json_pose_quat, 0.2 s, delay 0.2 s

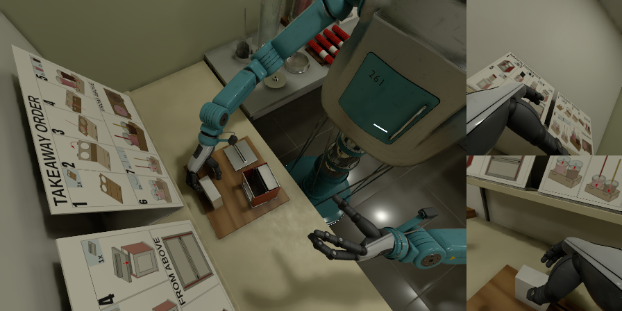R 595 -161 150, 3 49 -87, 100 -5 0, 57, tips 15 11 125, 21 83 126, 4 83 126. L 460 135 384, 25 -97 4, -90 -24 -37, 96, tips 15 12 123, 21 -106 124, 4 -106 125. Base. Camera 671 111 883, -24 -37 -90, -81 58 -2
{"right": {"position": [0.595, -0.161, 0.150], "rotation": [0.173, -0.702, -0.666, -0.185], "gripper": 0.057, "thumb": [0.015, 0.011, 0.125], "index": [0.021, 0.083, 0.126], "middle": [0.004, 0.083, 0.126]}, "left": {"position": [0.460, 0.135, 0.384], "rotation": [0.327, 0.456, -0.520, 0.643], "gripper": 0.096, "thumb": [0.015, 0.012, 0.123], "index": [0.021, -0.106, 0.124], "middle": [0.004, -0.106, 0.125]}, "base": [0.000, 0.000, 0.000]}

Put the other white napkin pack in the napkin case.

{"right": {"position": [0.595, -0.160, 0.150]}}
